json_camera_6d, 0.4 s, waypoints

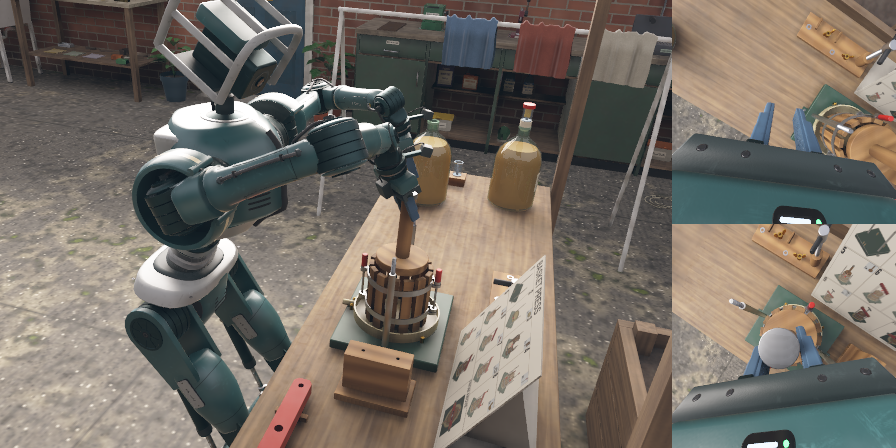R 168 -29 1348, 35 71 61, 46 43 -77, 34. L 207 -142 1566, 35 79 50, 4 52 -85, 28. Base. Camera 913, 5 -88 -46
{"right": {"position": [0.168, -0.029, 1.348], "rotation": [0.813, -0.554, 0.177, 0.463, 0.432, -0.774], "gripper": 0.034}, "left": {"position": [0.207, -0.142, 1.566], "rotation": [0.935, -0.320, -0.152, 0.041, 0.524, -0.851], "gripper": 0.028}, "base": [0.000, 0.000, 0.000]}

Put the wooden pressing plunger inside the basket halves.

{"right": {"position": [0.167, -0.023, 1.351], "rotation": [0.813, -0.554, 0.177, 0.463, 0.433, -0.774], "gripper": 0.000}, "left": {"position": [0.207, -0.142, 1.566], "rotation": [0.935, -0.320, -0.152, 0.041, 0.524, -0.851], "gripper": 0.028}, "base": [0.000, 0.000, 0.000]}
